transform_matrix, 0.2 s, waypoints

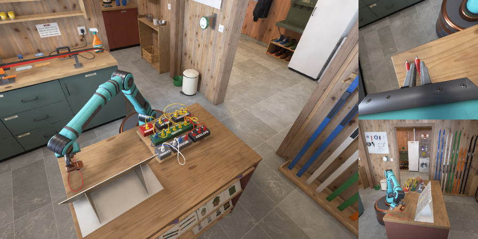R 642 -478 62, -47 -12 -87, -24 97 0, 12. Base. Camera 1442 -65 979, -71 20 -67, 23 97 4
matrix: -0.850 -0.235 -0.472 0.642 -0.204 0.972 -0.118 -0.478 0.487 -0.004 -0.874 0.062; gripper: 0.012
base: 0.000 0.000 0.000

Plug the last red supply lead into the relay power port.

matrix: -0.858 -0.244 -0.452 0.644 -0.216 0.970 -0.113 -0.470 0.466 0.001 -0.885 0.066; gripper: 0.001
